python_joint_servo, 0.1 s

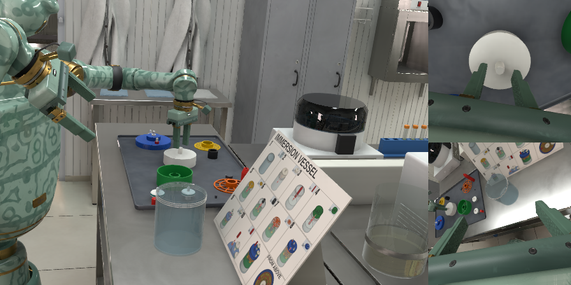R joints 72 52 -9 125 -125 124 3, 420 -226 1241, 48 58 -66, 44 -81 -40, 110. L joints -8 79 20 111 -139 120 -42, 369 496 958, 1 0 -100, -31 -95 0, 40. Torso joints 310. Base. Camera 900 -1082 1522, -24 92 -31, 96 28 9
right.servo_j([1.262, 0.912, -0.164, 2.185, -2.175, 2.164, 0.044])
right.gripper.move(0.110)
left.servo_j([-0.140, 1.380, 0.356, 1.931, -2.433, 2.087, -0.732])
left.gripper.move(0.040)
torso.move(0.310)
base.move(0.000, 0.000, 0.000)

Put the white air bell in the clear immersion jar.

right.servo_j([1.261, 0.912, -0.163, 2.184, -2.175, 2.164, 0.043])
left.servo_j([-0.119, 1.385, 0.301, 1.923, -2.420, 2.053, -0.710])
